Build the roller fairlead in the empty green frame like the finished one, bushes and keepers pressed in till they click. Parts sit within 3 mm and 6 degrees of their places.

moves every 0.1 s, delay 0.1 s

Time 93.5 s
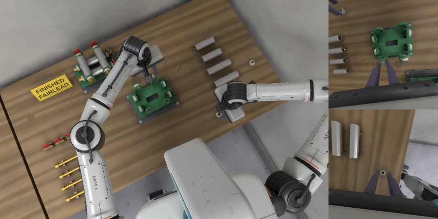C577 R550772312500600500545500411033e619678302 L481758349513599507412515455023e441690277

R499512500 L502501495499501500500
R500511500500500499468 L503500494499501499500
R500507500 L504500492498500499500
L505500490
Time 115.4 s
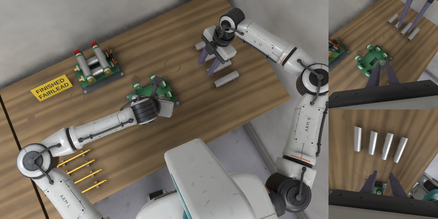C577 R538757356485598485552495415046e600680312 L491745318515593534598491484022e415679263

R536521520511506488500 L507502496490485501500
R527520515508504491500 L507502495490485501500
R514520508504502495500 L507502495491485501500
R505515503 L507502496491484501500e518495509
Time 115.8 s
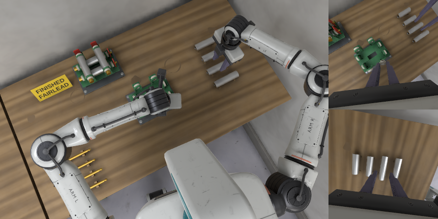C577 R551765363498600498546499411046e602680311 L494746316507597524599491505022e422678267

R501506501501500500500 L507502495490484500500
R500501500 L507502495490485500500
L507501495491486501500
L506504496492487501500
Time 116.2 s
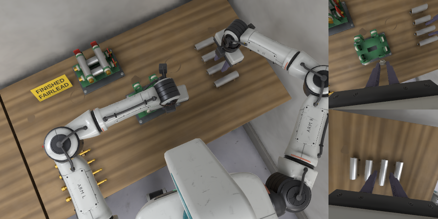C577 R552769363500600500545500411046e603681311 L498747314502600509595496532022e432677272

L505509498493489501500
L502516500496493500500
L500524503498497500500
L498523505
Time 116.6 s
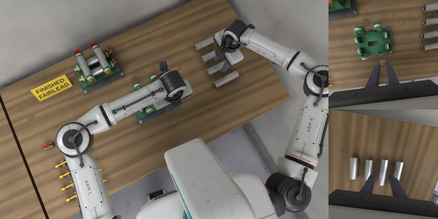C577 R552769363500600500545500411046e602681311 L499752313500600500589500545022e435681274

L497515506
L497506505
hold
hold
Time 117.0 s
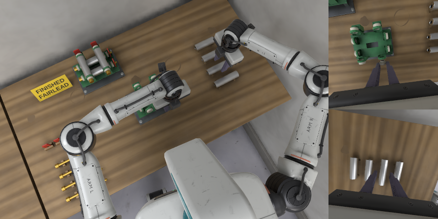C577 R552769363500600500545500411046e602681311 L498758315500600499589500545022e436684275

hold
hold
R500505500 L499501503501500500500
R500510500 L498502506
R499514500 L497501507501500500500
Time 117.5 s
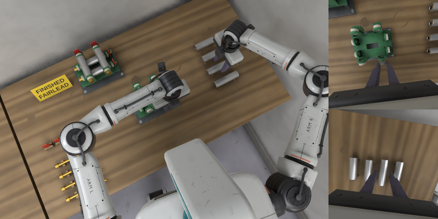C577 R552771363500600500545500411046e602682311 L498758317500600500589500545022e436684275

R498515500 L497500506
R499514499500500499500 L496500508502500501500
R500511500500500499460 L495500510e502495500
R500506501500500500460 L493500514503500501500e501496500
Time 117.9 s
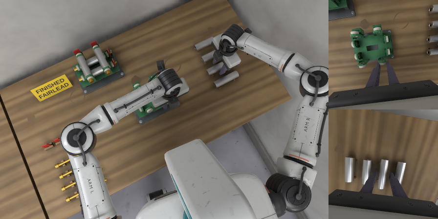C577 R552777363500600500545500411046e601685312 L497758318500600500589500545022e436684275

R500503501500500500460 L491500516
L491500517505499502500
R500502502500500500460 L492500516
R501503500499500500490 L494500512504499501500
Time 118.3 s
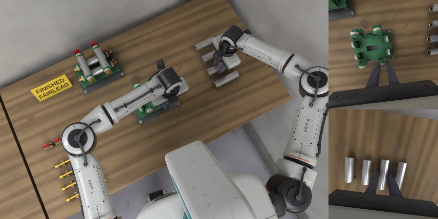C577 R551777363500600501545501411030e601685312 L497758318500600500590500544023e436684275

R501503500499500500490 L497500507
R501503500499500499490 L499500503503499501500
L501500499501499500500
R501502500
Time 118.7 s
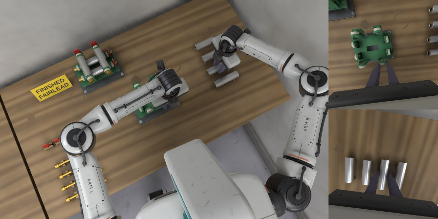C577 R551777363500600500545500411030e601685312 L497758318500600501589500545023e436684275

R501502500500500500500 L501500498500500500500
hold
hold
L500500500500500500500
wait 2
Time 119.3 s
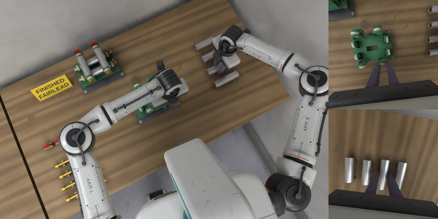C577 R551777363500600500545500411030e601685312 L497758318500600501589499545022e435684275

hold
L500500500500500500514
hold
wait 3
L500500500
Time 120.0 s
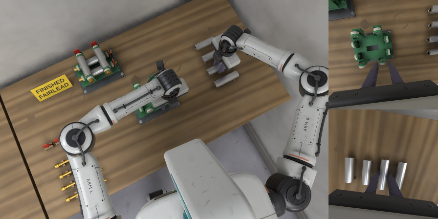C577 R551777363500600500545500411030e601685312 L497758318500600501589499545036e435684275

R501499500 L501497499500500500497
R501492499 L502490497
R498482498 L500483494
R490470494 L494478488500503500500
R480467488 L485481482499508499500
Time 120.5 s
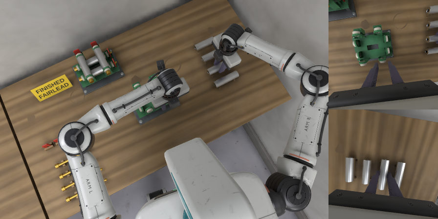C577 R551772363500600500545500411030e602682312 L497753316500600501590499544033e433681273

R467473481500500499500 L472491474499513498500
R459480476 L463501468498516497500
R456483474501500499500 L460506466498518497500e454504471
R455483474501500499500e473485503 L460508465498519497500
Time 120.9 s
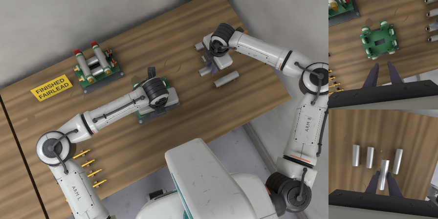C577 R536761354502600500545500411030e595676313 L484750304504600500597497525033e415681263

R456484473e470487503 L460508465498519497500
R456484474500500499500e469487501 L459508465498518497500
R456484474 L459507465498518497500
R456483474501500499500 L460507465498518497500
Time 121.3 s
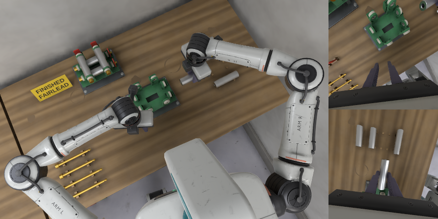C577 R517754343504600501545500411030e580670314 L466753289508600497600492497033e397685246

R457484474 L460508465498518498500
R457484474 L459508465498518498500
R456484474500500500500 L459507466498519497500
R459487475501500499500 L459507466498519497500
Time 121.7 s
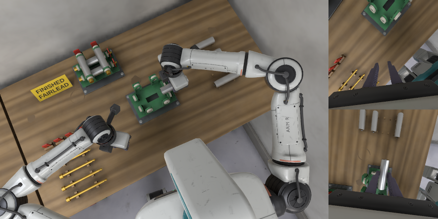C577 R498747331505600502545500411030e564667312 L449757274511599492595487471033e386690224

R467494480 L460507465498518497500
R477504486 L460507465498518498500
R488517493e487505498 L460507465499519498500
R496524498500500500500 L459507466499519497500
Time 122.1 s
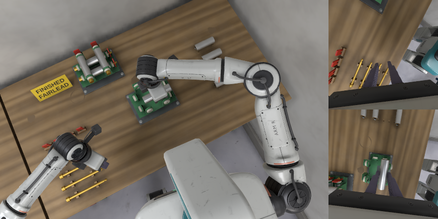C577 R485747323506600503545500411030e553668310 L431760259513598487582482446033e383692201

R499522500 L458507466498519497500
R500516500 L459507466498519498500
L459507465499519498500
R501501500 L460508466499518498500
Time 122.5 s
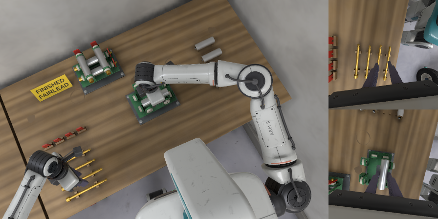C577 R484756323506600503545500411030e553671310 L413763244513597481563477426033e386693181

L464510468499516498500
L472512474499513498500
L485514484499508499500
Re499500500 L496513493e502504496
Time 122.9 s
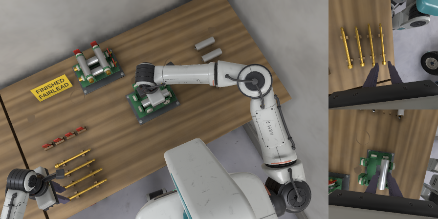C577 R484756323506600503545500411030e553671310 L399767231513597478545474415033e389692172

L500507497
hold
L500500500
hold
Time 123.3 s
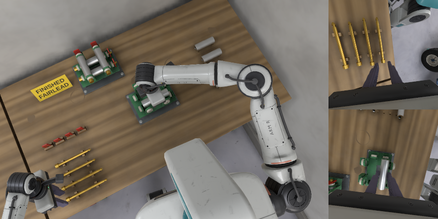C577 R484756323506600503545500411030e553671310 L398770230512597477544474414033e389693171

hold
R499503500 L501504499500501500500
R498507499 L501508497
R496506499 L502512497
R496503498 L502513497
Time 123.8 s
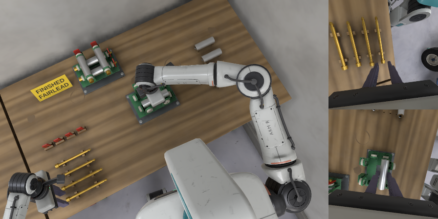C577 R484758323506600503545500411030e552672310 L398773230512597477543474414033e389693171

R498504499499500502500 L502511497
R500506499498500504500 L501508498500500500467
R501508499498500504500 L501504499
R501509500499500503500
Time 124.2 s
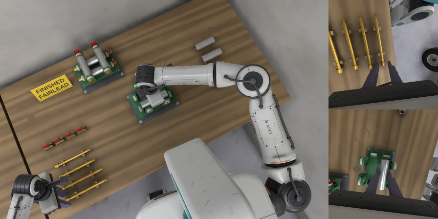C577 R483760323502600501545500411030e554674312 L399777229512597477543474414033e389693171

R501509500
R501509499
R501508499
R501506499
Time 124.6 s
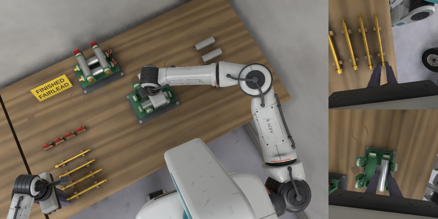C577 R484765323500600501545500411030e555676312 L399777229512597477543474414017e389693171

hold
hold
hold
R500500500499500500510 L500492500
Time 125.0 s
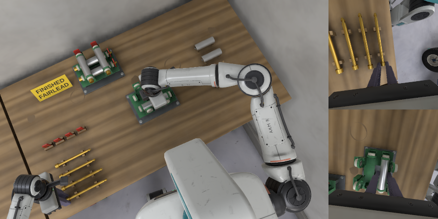C577 R484766322500600501545500411030e555676312 L399777229512597477543474414017e389693171

L501483501
L504476510501500501500
L508474522502500501500
L514481536504500501500
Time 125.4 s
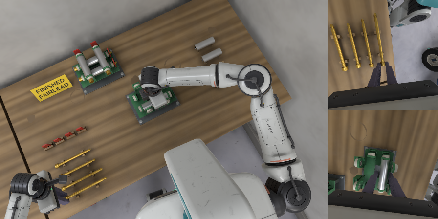C577 R484766322500600500545500411040e555677312 L401768233510597478544476413017e389693173

R500499500500500500506 L518490547505500502500
R500493500 L520494552505500503500
R500485500 L521494552506500502500
R500472500 L521494552507500502500
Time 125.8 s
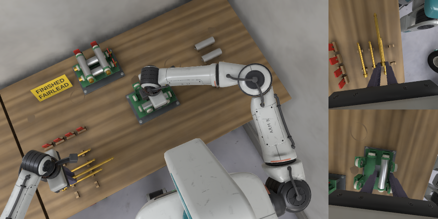C577 R484762323500600500545500411046e555675312 L409764254506599485544484412017e384693192

R502464500e502491499 L520494552506500502500e498495547
R508467503e511481497 L520494553506500503500
R518476507 L520493553506500503500
R531488512 L520494550506500502500
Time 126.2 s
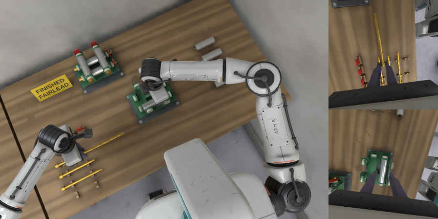C577 R487749324500600500545500411046e560668311 L418762277502600493545493411017e384690214

R542500515 L519496547506500502500
R548507517 L517505536505500501500
R549509517 L515515522
R548511517 L512514511501500500500
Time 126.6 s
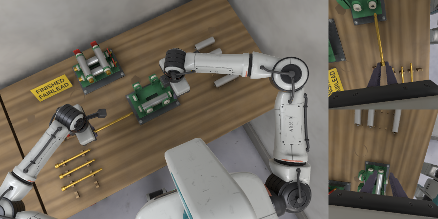C577 R507751331500600500545500411046e579668313 L426764293500600499545499411017e388691229

R547512517 L509508506
R548513517e538505495 L505503503501500500500
R548512517e537505493
R547512517e536507492 L500500499
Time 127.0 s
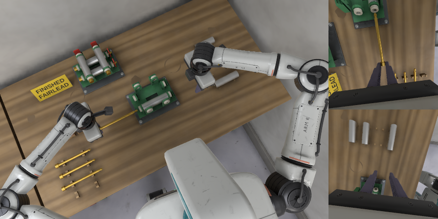C577 R528756338500600500545500411046e596671311 L429766295500600500545500411017e389692231

R547512517
R547512517
R547513517
R543515515500500500500
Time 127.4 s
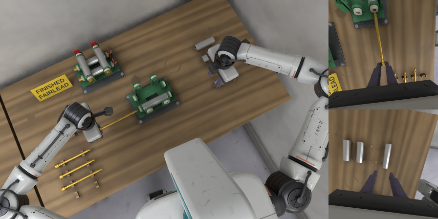C577 R549761346500600500545500411046e611676307 L429766295500600500545500411017e389692231

R536516513
R523516509
R510515504
R502509501
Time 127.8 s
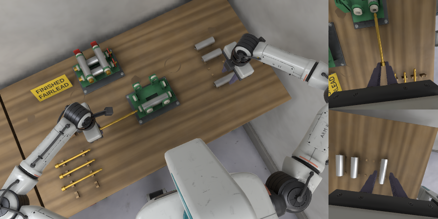C577 R559768349499600500545500411046e616680304 L429766295500600500545500411017e389692231

hold
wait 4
R499500500
hold
hold
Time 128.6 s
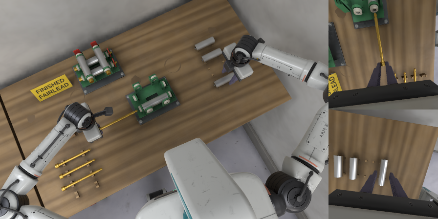C577 R559769349500600500545500411046e616680305 L429766295500600500545500411017e389692231

hold
R499505500e497497501 L503499502
R498510500e495500503 L506499504500500499500
R498512500 L508500505
R499514500 L509500505
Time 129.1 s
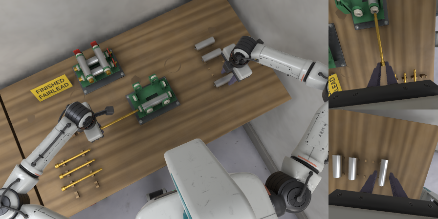C577 R559772349500600500545500411046e615681305 L430766296500600500545500411017e390692233

R500514500 L510500504
R500511500500500500460 L510499505
R500506500500500500460 L512500506
R500502500500500500460 L514500507
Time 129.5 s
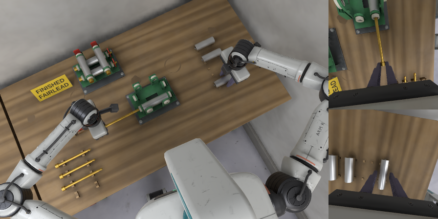C577 R559777349500600500545500411044e614683306 L435766298500600500545500411017e392692237

R500500500500500500467 L518500509
L522499511
L525499513
L525499513
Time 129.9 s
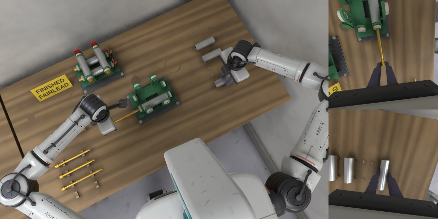C577 R558777349500600500545500411030e614683306 L443766302500600500545500411017e397693245

L524500513
L524500512e514498519
L523499512e515497518
L521499511
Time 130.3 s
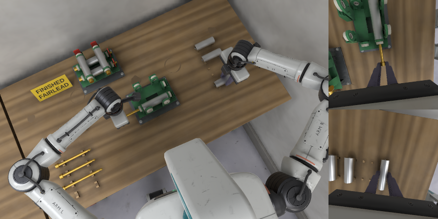C577 R558777349500600500545500411030e614683306 L453766307500600500545500411017e402693252

L518500509
L515500507501500499500
L513499507
L513499506
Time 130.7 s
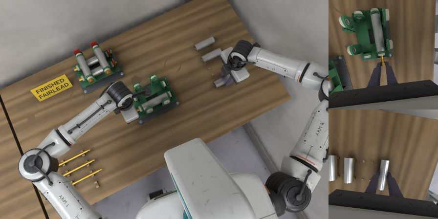C577 R558777349500600500545500411030e614683306 L461766311501600500545500411017e408693259

L512499506
L510499505
L506499503
hold
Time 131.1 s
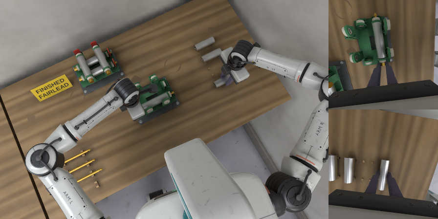C577 R558777349500600500545500411030e614683306 L466766313501600500545500411017e411693261

hold
L500500500
hold
hold
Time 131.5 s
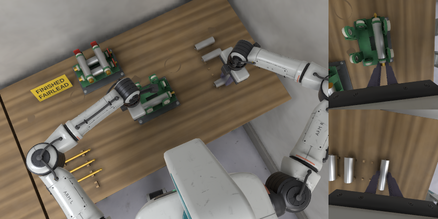C577 R558777349500600500545500411030e614683306 L466766313501600500545500411017e411693261

L500499500500500500500
R501497500 L500500500500500501513
R501490500
R497480500 L501500500500500500500
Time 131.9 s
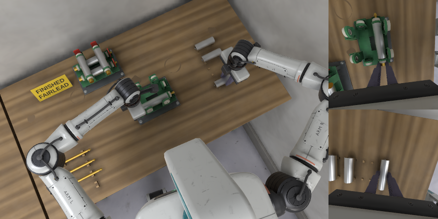C577 R559776349500600500545500411030e614682306 L466766313500600500545500411029e411693262

R487470498
R475468495501500499500
R462474492
R452481490500500499500 L499497500500500500503
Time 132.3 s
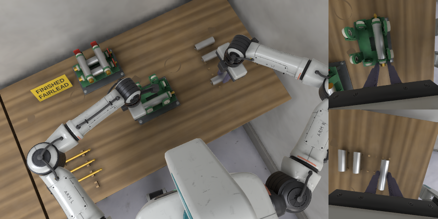C577 R549764347501600501545500411030e609677308 L466766313500600500545500411030e412693262

R448484490500500499500e460487513 L498489500
R449484490e458487511 L494482496500500499500
R449484489501500500500e459489508 L487479488
R449484489501500500500 L478482479499500500500
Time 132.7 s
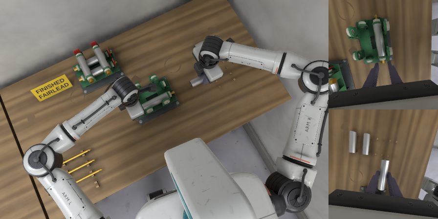C577 R526757343502600501545500411030e591672313 L463760311501600500545500411033e408690259

R449484489501500499500 L469492469498500499500
R448484489501500499500 L463502462
R448484490501500499500 L461505460498500499500
R449484490 L462505460497500499500e473501455
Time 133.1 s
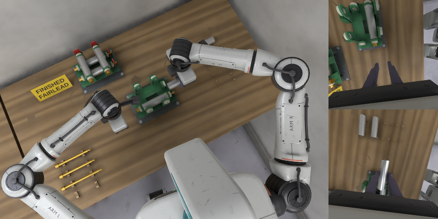C577 R503750338504600502545499411030e570670313 L448759296502600498545498411033e395691243

R450484490501500500500 L462505460e477499453
R452487490501500500500 L461505460497500500500
R459493491501500499500 L461505459
R471504494 L462504460497500499500
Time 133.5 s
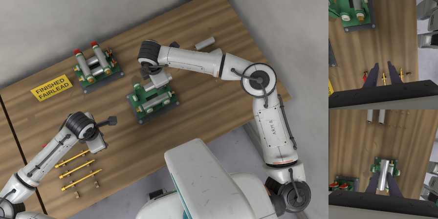C577 R485745335505600502545500411030e555670311 L433760281503600495545495411033e387691226

R485517497 L462504460
R496524500 L462505460498500499500
R500522500 L462505460497500500500
R500515500e500504501 L462504461497500500500
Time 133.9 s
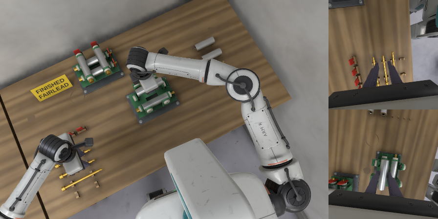C577 R479754333506600503545500411030e546676309 L414763261505600492545491411033e383693196

R500507500 L462504461
L463506461498500499500
R500499500 L466507464
L472510471498500500500
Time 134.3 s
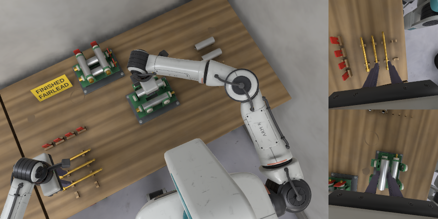C577 R479756333506600503545500411030e546676309 L399765247506599490545488412033e386693181

L484514482
L494513492
L499507497
hold
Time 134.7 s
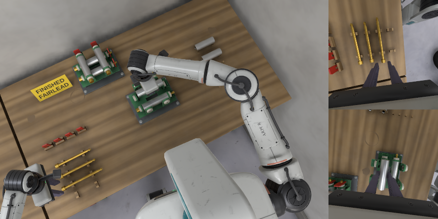C577 R479756334506600503545500411030e546676309 L393770240506599489545487412033e389692173

hold
hold
R500504499 L501504500
R499508499501500500500 L501509499
R498507498 L502512499
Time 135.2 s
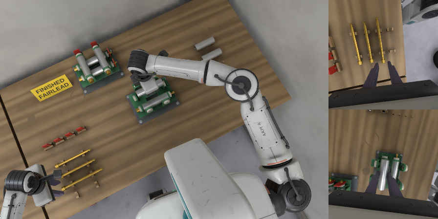C577 R479757333506600503545500411030e545677309 L394771240506599489545487412033e389692173

R497503498 L501513498
R498504499499500502500 L501511498
R500506500498500504500 L501509499499500500467
R501508500498500504500
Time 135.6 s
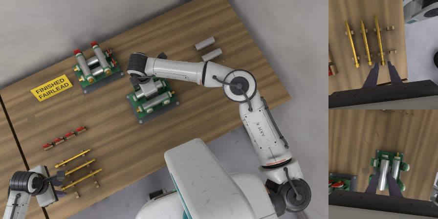C577 R478760333504600503545501411030e547678310 L394776239506599488545487412033e388693174

R501509501498500503500 L500501500500500500500
R500509501
R500509501
R500508501
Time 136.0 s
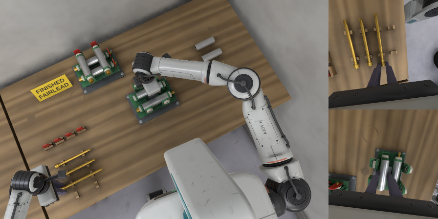C577 R478764333500600500545500411030e548681311 L394777239506599488545487412017e388693174

R500505501
R500502501
hold
hold
